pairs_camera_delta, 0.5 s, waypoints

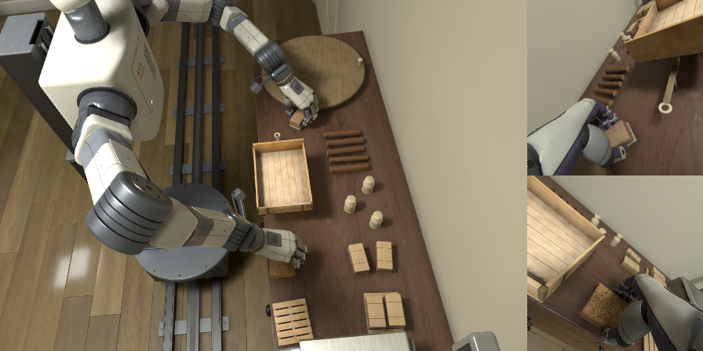R 47 199 1077, 9 53 84, 99 -9 -4, 58, tips 16 10 125, 21 83 126, 4 83 125, -13 83 122, -27 80 109. L 112 -180 1326, 9 53 84, -82 -44 37, 33, tips 15 -21 125, 21 -69 126, 4 -69 125, -13 -69 122, -28 -65 109. Base. Camera 1861, -9 -53 -84

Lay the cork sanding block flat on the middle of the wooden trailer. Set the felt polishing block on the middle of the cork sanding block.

R: position x=-8 y=-81 z=-76 rotation rx=-0.1 ry=-0.3 rz=-0.3 grip=-15 thumb thumb_x=+0 thumb_y=+11 thumb_z=-1 index index_x=+0 index_y=-5 index_z=+0 middle middle_x=+0 middle_y=-3 middle_z=-1 ring ring_x=+0 ring_y=-1 ring_z=+0 little little_x=-1 little_y=-1 little_z=+0 | L: position x=-4 y=-22 z=-38 rotation rx=-0.3 ry=-1.5 rz=-2.5 grip=-15 thumb thumb_x=+0 thumb_y=-11 thumb_z=-2 index index_x=+0 index_y=+7 index_z=-1 middle middle_x=+0 middle_y=+2 middle_z=-1 ring ring_x=+0 ring_y=+1 ring_z=+0 little little_x=+0 little_y=+0 little_z=+0 | base forward=+0 left=+0 turn_left=+0.0
